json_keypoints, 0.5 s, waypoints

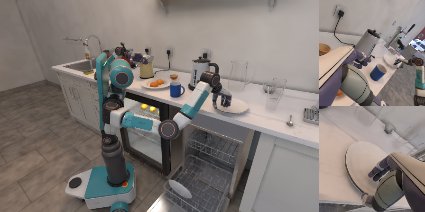R 715 -223 767, 4 2 -100, 92 39 5, 38, tips 15 21 122, 21 74 123, 4 74 123, -13 75 119, -27 76 107. L 281 251 953, 20 -92 -33, -98 -22 3, 93, tips 15 10 122, 21 -103 119, 4 -105 123, -13 -106 119, -28 -102 98. Camera 286 -1034 1232, 9 88 -47, 99 -12 -5
{"right": {"points": [710.0, -226.0, 886.7, 688.1, -234.5, 765.5, 741.4, -212.2, 768.1], "thumb": [14.9, 20.9, 121.7], "index": [20.6, 73.6, 122.8], "middle": [3.8, 74.0, 123.1], "ring": [-12.9, 74.5, 119.2], "little": [-27.3, 76.0, 107.4]}, "left": {"points": [257.4, 361.4, 992.5, 226.1, 238.3, 954.2, 336.3, 263.2, 951.0], "thumb": [15.0, 9.7, 122.0], "index": [21.3, -103.4, 119.0], "middle": [4.0, -105.0, 122.9], "ring": [-12.6, -105.6, 119.4], "little": [-28.3, -101.6, 98.4]}}

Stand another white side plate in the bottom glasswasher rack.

{"right": {"points": [715.1, -224.3, 864.4, 690.9, -233.8, 743.9, 743.0, -212.1, 745.0], "thumb": [14.9, 21.9, 121.7], "index": [20.6, 72.6, 122.8], "middle": [3.8, 72.0, 123.1], "ring": [-12.9, 73.5, 119.2], "little": [-27.3, 74.0, 107.5]}, "left": {"points": [257.6, 361.3, 992.5, 226.2, 238.2, 954.2, 336.5, 263.1, 951.0]}}
